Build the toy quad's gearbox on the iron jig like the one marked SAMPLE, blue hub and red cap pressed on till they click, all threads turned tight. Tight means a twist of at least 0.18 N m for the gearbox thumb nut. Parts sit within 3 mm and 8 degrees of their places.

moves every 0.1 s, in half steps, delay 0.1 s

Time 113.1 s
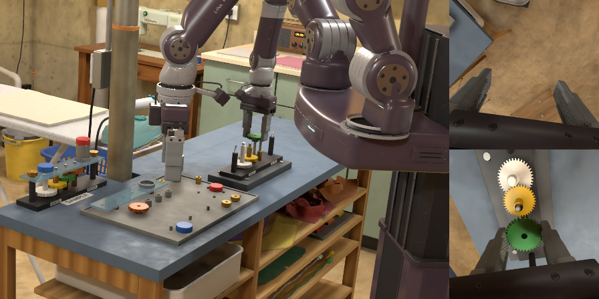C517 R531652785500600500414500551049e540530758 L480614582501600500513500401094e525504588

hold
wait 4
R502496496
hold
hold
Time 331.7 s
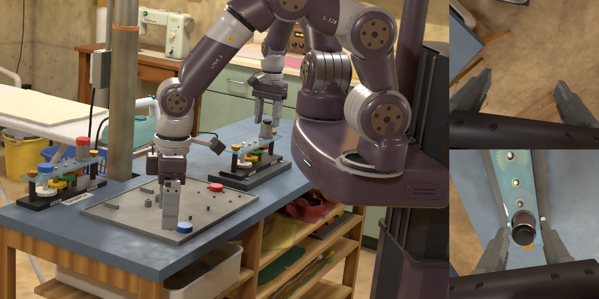C517 R540642799500600501413500550049e550538750 L480638582501600500513500401094e526529588

R479456459500474500500
R468488444498468500500
R466504440498464500500
R466510438498464502500
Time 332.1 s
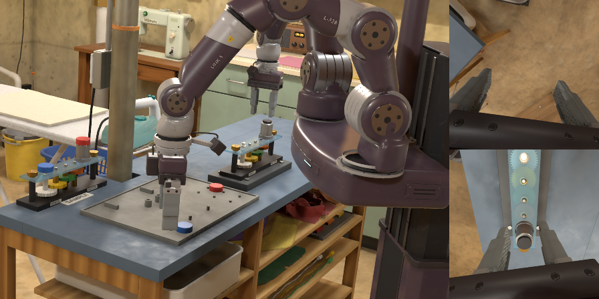C517 R534635790500600501405500531045e548530742 L480638582501600500513500401094e526529589

R468512438500464502500
R468512440500464500500
R470512440498464500500
R470512442498464502500
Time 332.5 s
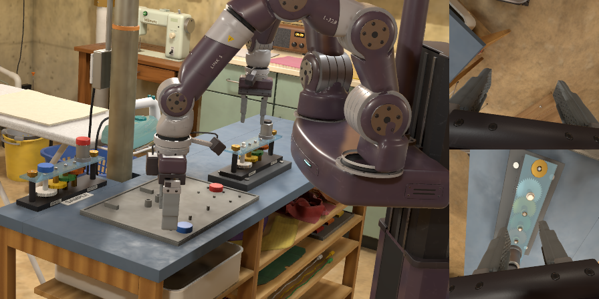C517 R526638777500600501400500503045e544527736 L480638582501600500513500401094e526529589

R470512444500464502500
R471510446500464500500
R471510446498464500500
R471510448498464502500
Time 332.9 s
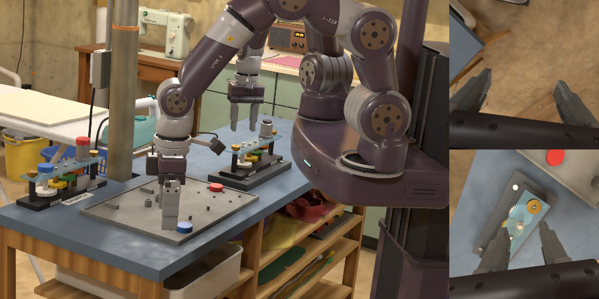C517 R519641764500600501403500475045e539526731 L480638582501600500513500401094e526529589

R473510448498464502500
R475510450500464502500
R475510450500464500500
R475510450498466500500
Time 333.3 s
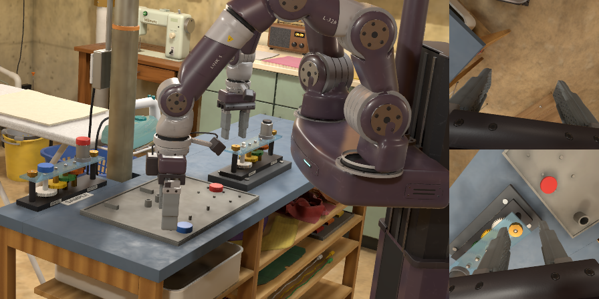C517 R513644753500600501414500449045e535526727 L480638582501600500513500401094e526529589

R475512452498466502500
R475516454500464502500
R475522454500464502500
R479532459498464502500
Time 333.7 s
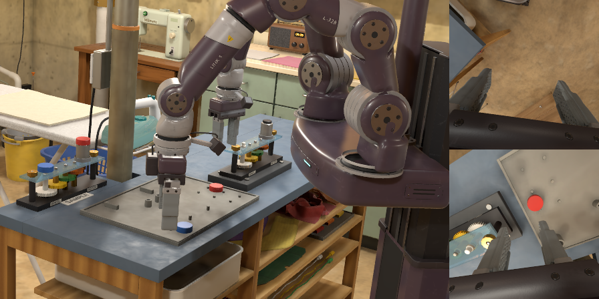C517 R507648743500600501431500428045e529527722 L480638582501600500513500401094e526529589

R484548469498468502500
R489560477500474500500
R497554488500484500500
R500538498500496502500
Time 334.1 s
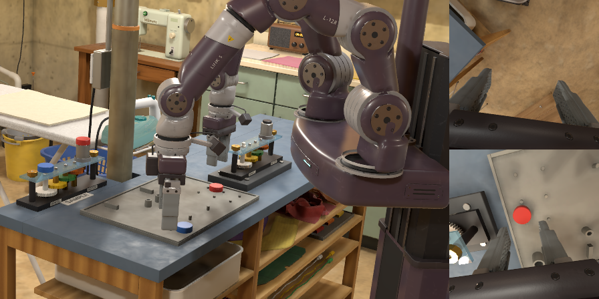C517 R503659736500600500449500414045e521534722 L480638582501600500513500401094e526529589

R502518500
R504504498
hold
hold
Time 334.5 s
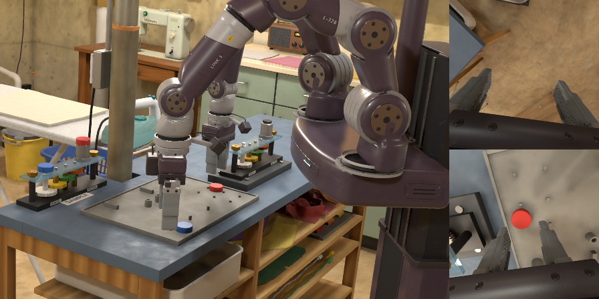C517 R503663736500600500449500414045e519539724 L480638582501600500513500401094e526529589

R504516502
R508536505
R508544505
R504544502
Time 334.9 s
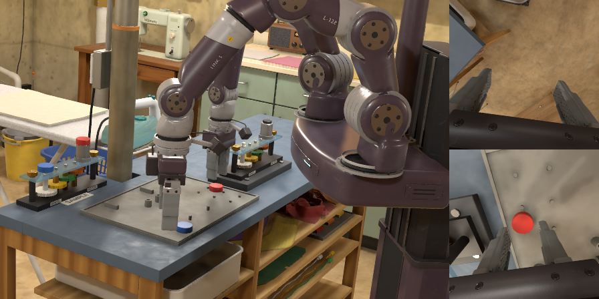C517 R504668737500600500449500414045e518542726 L480638582501600500513500401094e526529589

R504534498
R502520498
R502508498
hold
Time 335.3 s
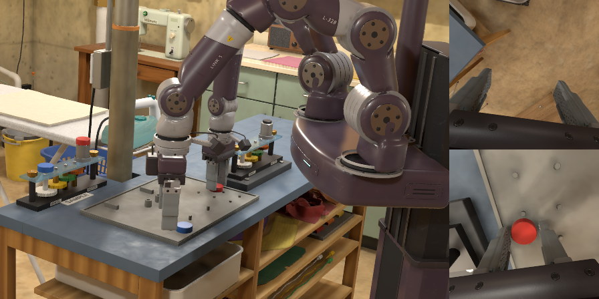C517 R504675737500600500449500414045e515549728 L480638582501600500513500401094e526529589

hold
R502498500500500500460
R502498500500500500460
R502498500500500500460
R502498498500500500490
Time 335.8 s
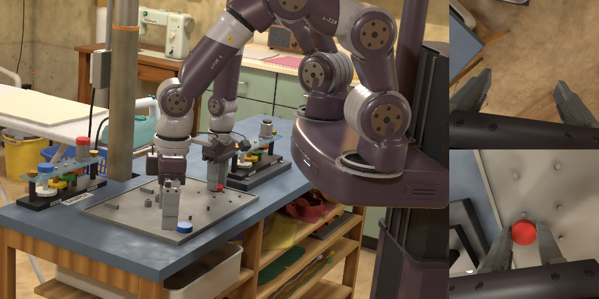C517 R504675737500600500449500414037e515550728 L480638582501600500513500401094e526529589

R500498498500500502490
R500498498500500502490
hold
hold
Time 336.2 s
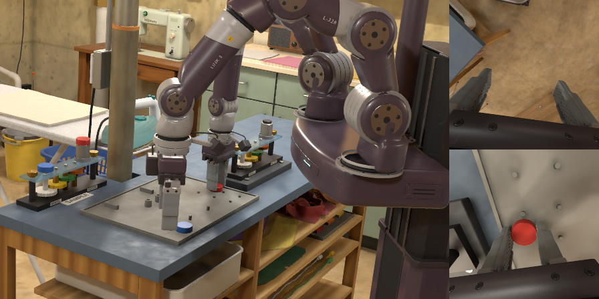C517 R504675737499600500449499414037e515550728 L480638582501600500513500401094e526529589

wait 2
R504476500
R504450500
R502428498500502498500
R502414500500504498500
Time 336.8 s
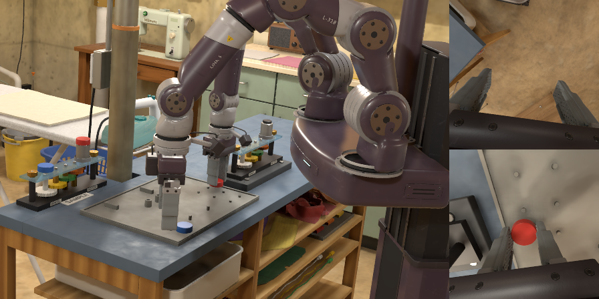C517 R504670738499600500449499414037e517545727 L480638582501600500513500401094e526529589

R509416509500516498500
R517426521500530500500
R520444533500536500500
R523458540500536498500
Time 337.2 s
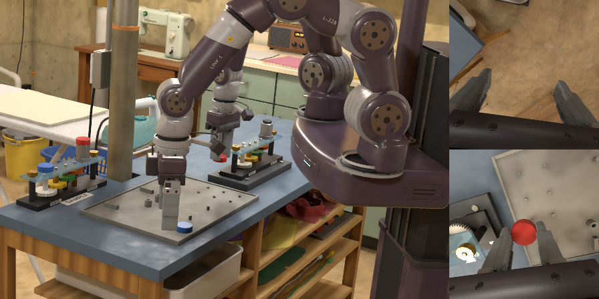C517 R506653740499600501439500421037e525530722 L480638582501600500513500401094e526529589

R527470544500536498500
R527476544500536498500
R529480546500536498500
R529482548500536500500
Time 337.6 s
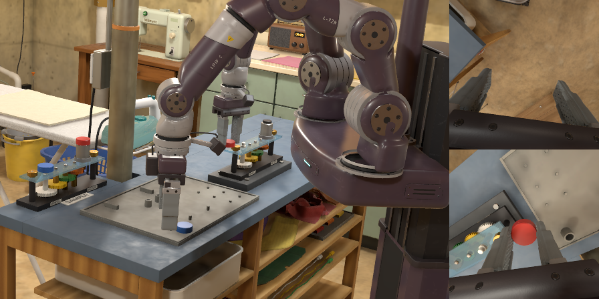C517 R511645749500600500419500441037e532526725 L480638582501600500513500401094e526529589

R531484546502536500500
R531484546502534498500
R531482548500534498500
R531482550500536500500
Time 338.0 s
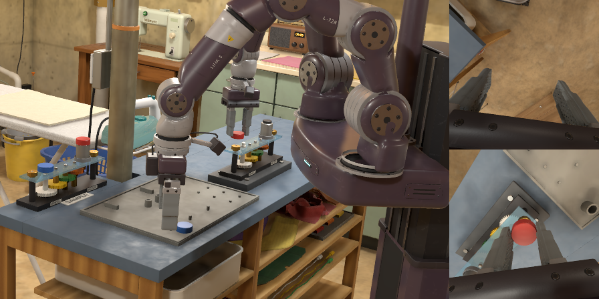C517 R517642760500600500406500465037e537525729 L480638582501600500513500401094e526529589

R531482552502536500500
R533484550502536498500
R533484550502536498500
R533480552502536500500
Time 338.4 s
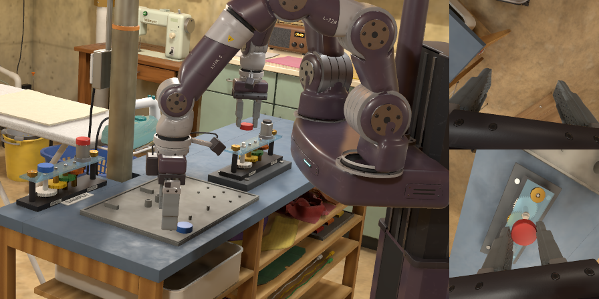C517 R524639771500600500400500492037e542526733 L480638582501600500513500401094e526529589

R535480552500534500500
R534480556500534500500
R534482556502536498500
R534482556502536498500
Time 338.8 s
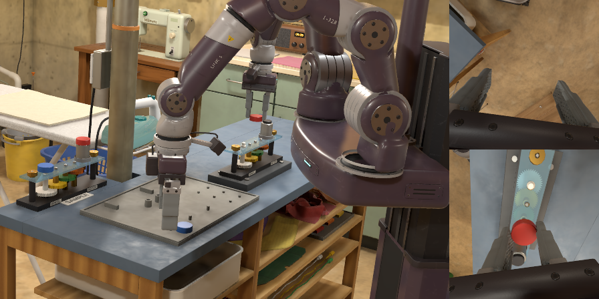C517 R531634784500600500402500520037e546527738 L480638582501600500513500401094e526529589

R534482556502534500500
R535486554502532500500
R526502538500524500500
R513520517500516500500
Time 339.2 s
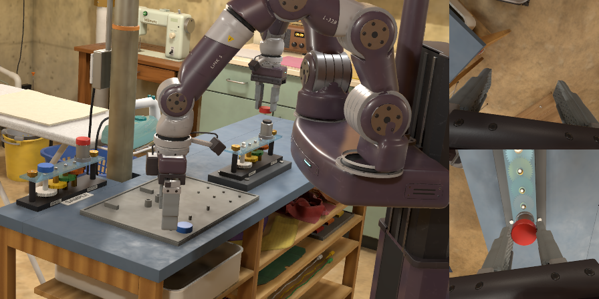C517 R538631797500600500411500545037e550530744 L480638582501600500513500401094e526529589

R506516504
R502504498
hold
hold
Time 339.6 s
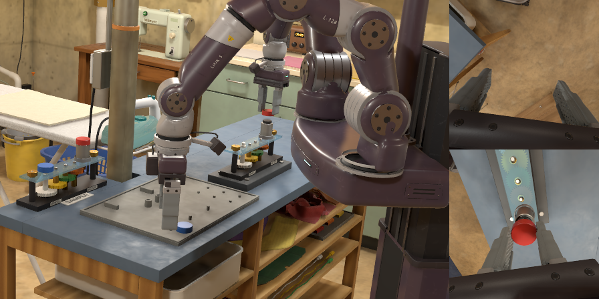C517 R540634799500600500414500551037e551533747 L480638582501600500513500401094e526529588

hold
hold
R502500500
R502500502
R502502502
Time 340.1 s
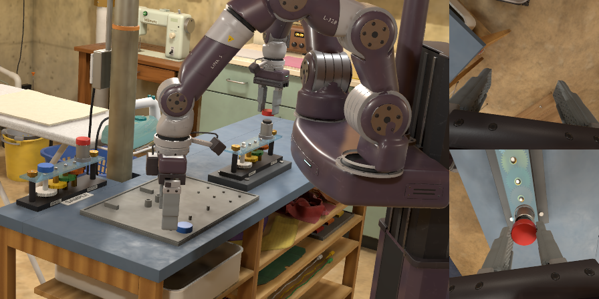C517 R540635799500600500414500551037e551533747 L480638582501600500513500401094e526529589

R502506500
R502508498
R502508498
R502510498
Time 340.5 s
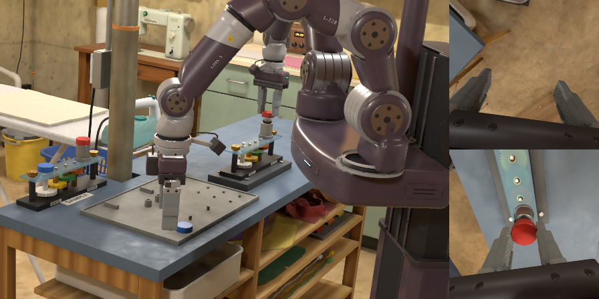C517 R540636800500600500414500551037e551534748 L480638582501600500513500401094e526529588

R502510498
R502508498
R502508498
R502508498
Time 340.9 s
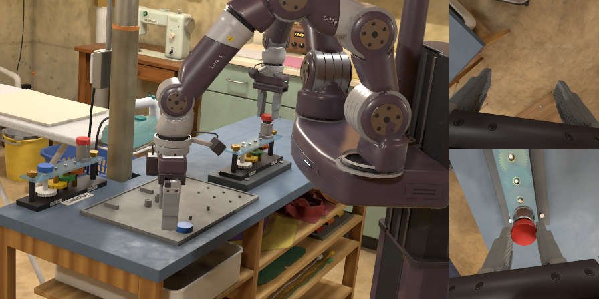C517 R540639800500600500414500551037e551535749 L480638582501600500513500401094e526529588

R502510498
R502514498
R500514500
R500512498
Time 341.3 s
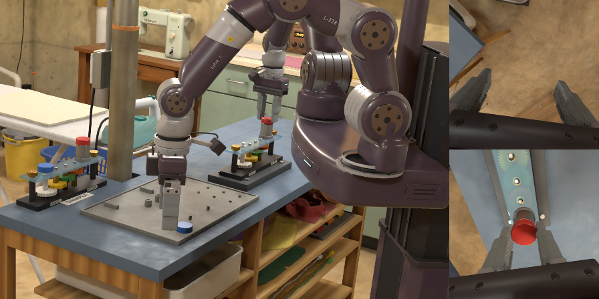C517 R540641800500600500414500551037e550537750 L480638582501600500513500401094e526529589

R502516498
R502518498500500500500
R502518500
hold
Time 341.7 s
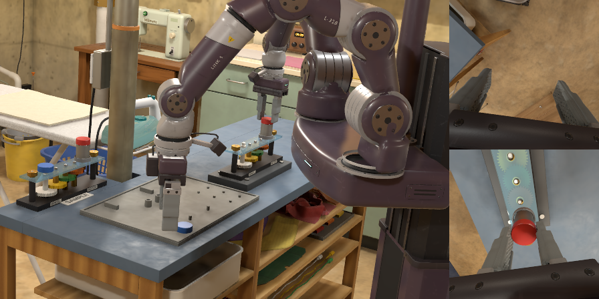C517 R540641800500600501414499551037e550537750 L480638582501600500513500401094e526529589

R502518500
hold
R502502504500500500500
hold
hold
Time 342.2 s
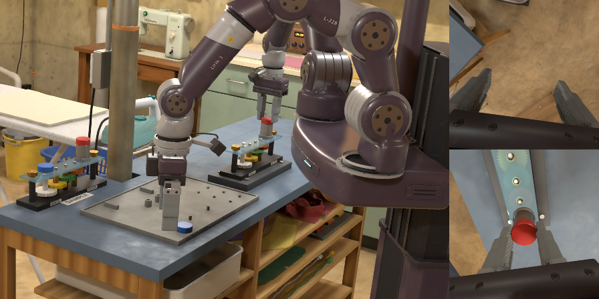C517 R540641800500600501414500551037e550537750 L480638582501600500513500401094e526529589

hold
R502498500500500500500
hold
hold
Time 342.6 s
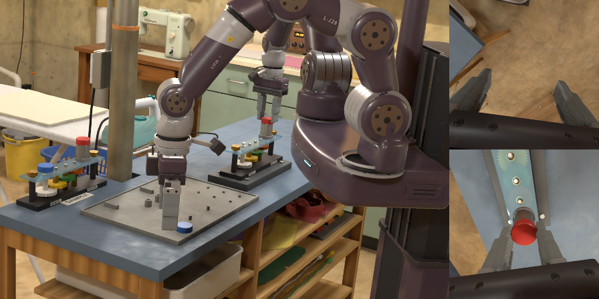C517 R540641800500600500414500551037e550537750 L480638582501600500513500401094e526529589

hold
hold
R502498498500500500500
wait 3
R502498498500500500511
hold
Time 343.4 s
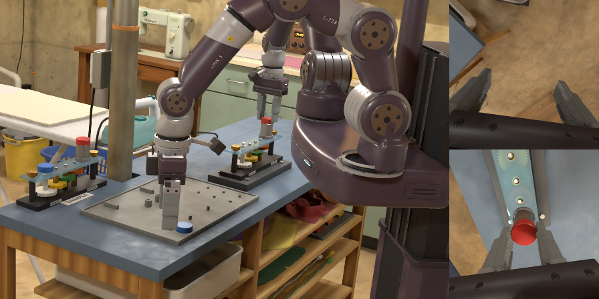C517 R540641800500600499414500551037e550537750 L480638582501600500513500401094e526529589

hold
hold
R502492498502500500500
R500482496
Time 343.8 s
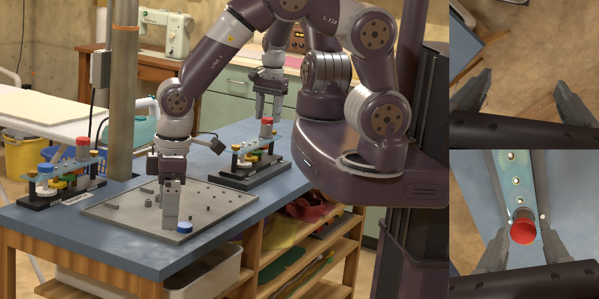C517 R540641800500600499414500551048e550537750 L480638582501600500513500401094e526529589

R495474484502500500503
R485472455502496500500
R475480428500492500500
R466498412498488500500
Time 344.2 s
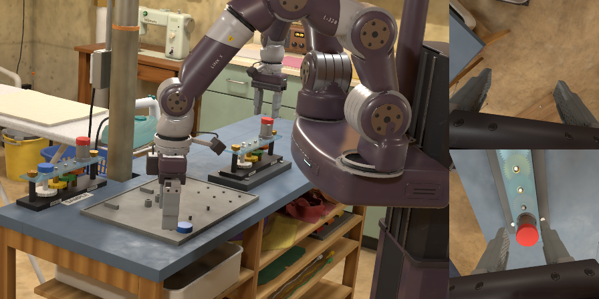C517 R538636794500600501413500549048e550532745 L480638582501600500513500401094e526529588

R462514403498486500500
R464520403498484500500
R464520401498482500500
R464520401500480502500
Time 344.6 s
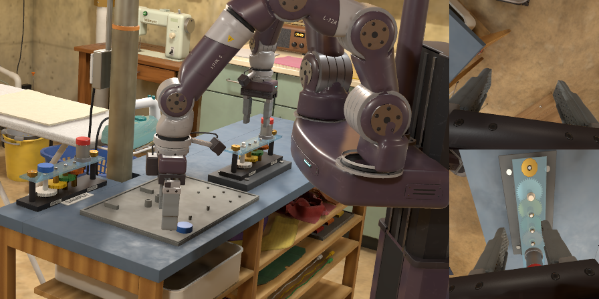C517 R529639773501600501408500539051e545526735 L480638582501600500513500401094e526529589

R464520401498476502500
R464520401498474500500
R462520401498472500500
R462518401498470502500
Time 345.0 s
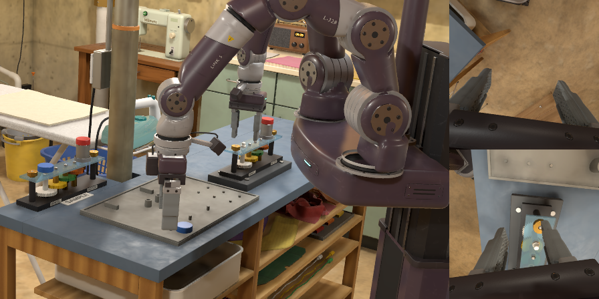C517 R520644752501600501402501522051e539524726 L480638582501600500513500401094e526529589

R464518403498468502500
R466520408498466502500
R468518412498464502500
R469516418498464502500
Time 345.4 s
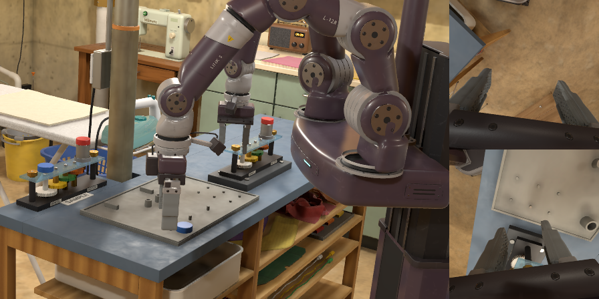C517 R512648731501600501400501497051e530525717 L480638582501600500513500401094e526529589

R471516422498464502500
R473516424498464502500
R473516424498462502500
R473516424498462500500
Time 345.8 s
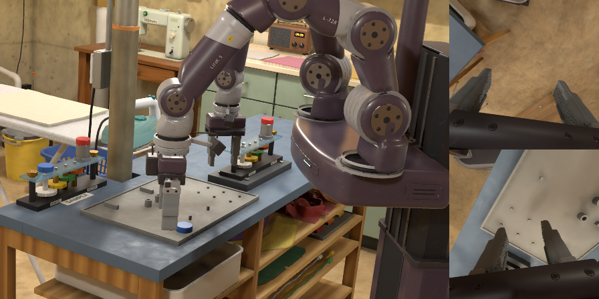C517 R505652714500600501405500470051e523527708 L480638582501600500513500401094e526529589

R473516426498464500500
R471516424498464502500
R469516422498464502500
R469516418498464502500
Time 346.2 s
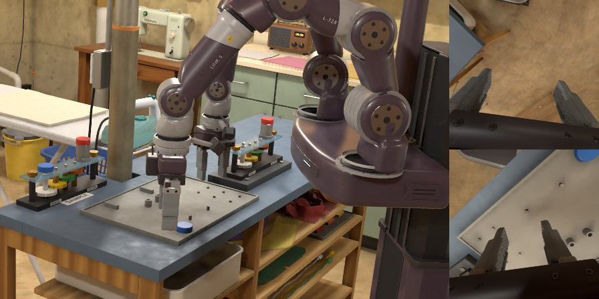C517 R499656697500600501417501445051e516530696 L480638582501600500513500401094e526529589

R468518414498464500500
R466518410498464500500
R464518409498466502500
R467518416498470502500
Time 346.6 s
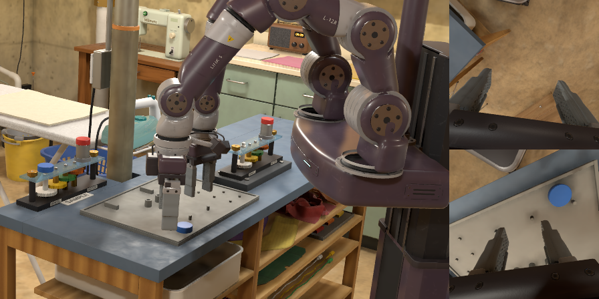C517 R491660678500600501434501424051e511535682 L480638582501600500513500401094e526529589

R471516426498476500500
R480512443498482500500
R486508463498488502500
R495502484
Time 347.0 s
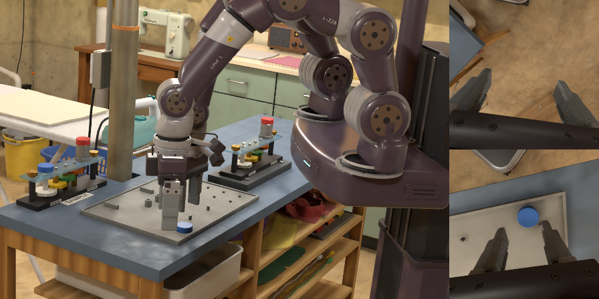C517 R485663664500600501448501415051e508540671 L480638582501600500513500401094e526529589

hold
R502498500498500500500
hold
R500500500
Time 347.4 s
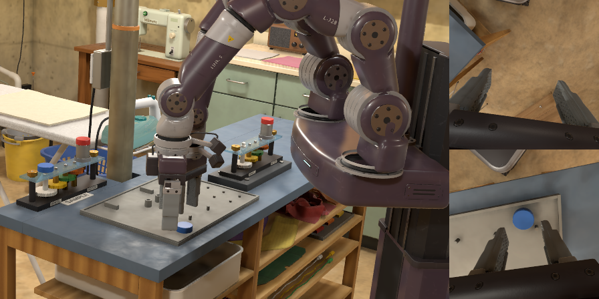C517 R485664663500600500449500414051e508541670 L480638582501600500513500401094e526529589

R500506500
R504522500
R506538500
R506546500
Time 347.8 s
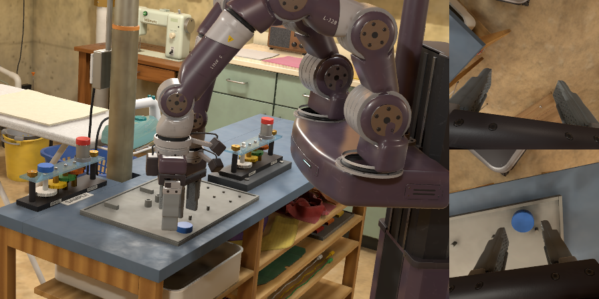C517 R485667662500600500449500414051e507543670 L480638582501600500513500401094e526529589

R502542500
R502530502
R504518502
hold
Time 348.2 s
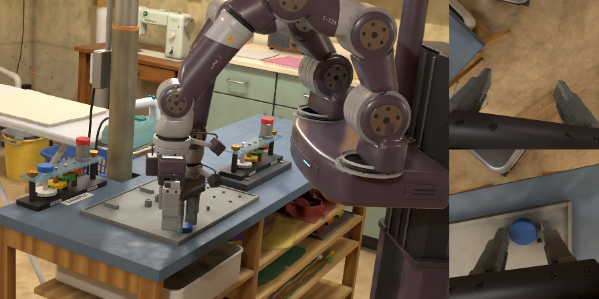C517 R485676663500600500449500414051e503551668 L480638582501600500513500401094e526529589

R502500500
hold
R500498500500500500460
R502498500500500500460
R502498500500500500460
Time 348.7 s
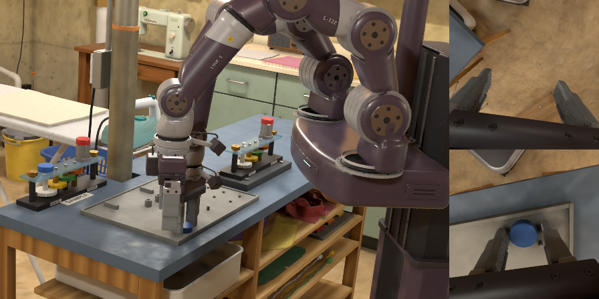C517 R485676662500600500449500414051e503552668 L480638582501600500513500401094e526529589

hold
hold
hold
R502500502500500502490
R502500502500500502490
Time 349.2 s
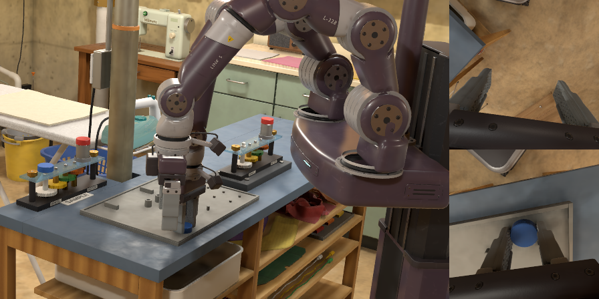C517 R485676662500600500449500414039e503552668 L480638582501600500513500401094e526529589

R502500500500500500490
hold
hold
hold
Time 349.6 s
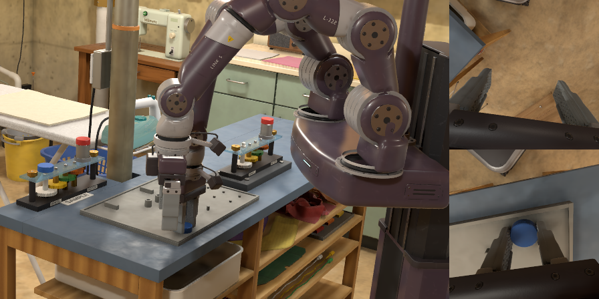C517 R485676662500600500449500414039e503552668 L480638582501600500513500401094e526529589

hold
R502476500
R504452504500502500500
R510442527500510500500
R519440551500518500500
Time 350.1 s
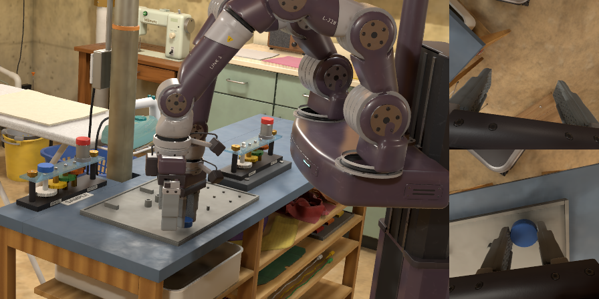C517 R485671663499600500448500414039e505547669 L480638582501600500513500401094e526529589

R527452572500528498500
R532468586500534498500
R532476590500536498500
R530478586502536498500
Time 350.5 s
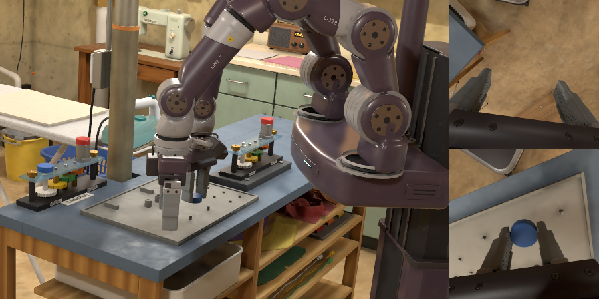C517 R490661677499600499433499426039e510536681 L480638582501600500513500401094e526529589

R531478582502536500500
R531478580502536500500
R529480578502536498500
R527480576502536498500
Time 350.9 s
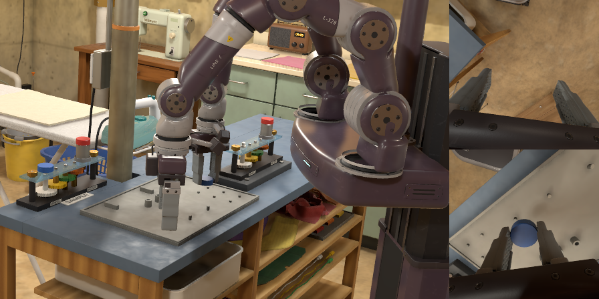C517 R497656696499600499415499447039e514531694 L480638582501600500513500401094e526529589

R527482574502536498500
R527482572502536500500
R527480572502536500500
R525480572502536498500
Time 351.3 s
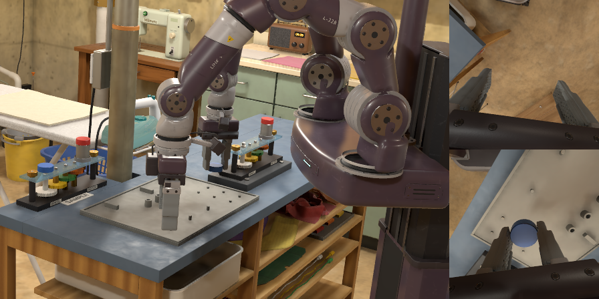C517 R502652712499600500404499472039e520528705 L480638582501600500513500401094e526529589

R527480572502538498500
R527480574502536498500
R527480578502536498500
R529480580502536498500
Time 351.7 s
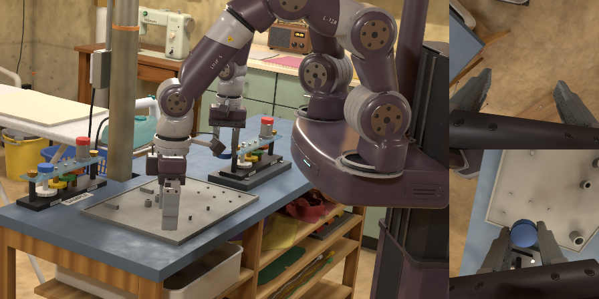C517 R508648728499600500400499499039e527525714 L480638582501600500513500401094e526529589

R531478584502536498500
R532476588502536500500
R534474592502536500500
R536476593500534498500
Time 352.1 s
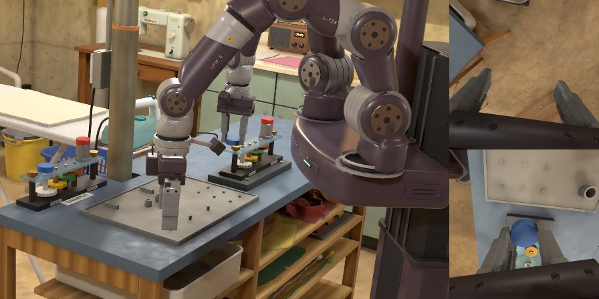C517 R514643747499600500404499527039e535524723 L480638582501600500513500401094e526529589

R534478588500530498500
R529484578502526498500
R521504551502518498500
R510520525
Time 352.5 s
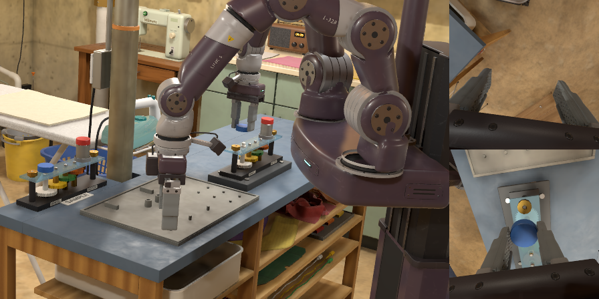C517 R521639766500600499412500548039e540525731 L480638582501600500513500401094e526529589

R505516510502502500500
hold
hold
hold
